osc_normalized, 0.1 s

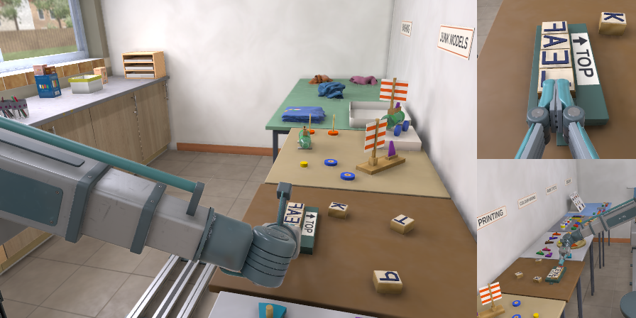R 573 337 732, 1 92 -38, 100 -1 0, 0. Camera 664 -314 1152, -26 89 -36, 96 27 -4

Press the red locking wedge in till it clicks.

[-0.003, 0.002, -0.013, -0.006, 0.001, -0.002, 0.99]
